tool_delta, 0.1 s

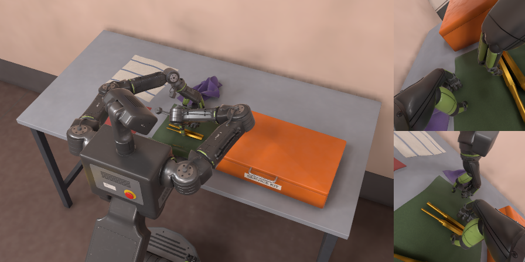R -80 1524 1395, 0 100 0, 40 0 91, 44, tips 15 17 124, 21 77 125, 4 76 125, -12 77 122, -27 79 109. L -54 1545 1531, -5 100 -5, -100 -5 8, 36, tips 15 -21 125, 21 -72 125, 4 -72 126, -12 -72 121, -28 -75 109. Base. Camera 1562, -2 74 67, 100 2 0

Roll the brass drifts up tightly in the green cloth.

R500500500500500500501t500500500m500500500r500500500 L500501504499500500503t500500500i500501500m499495502r500500500l500500500 B500500500
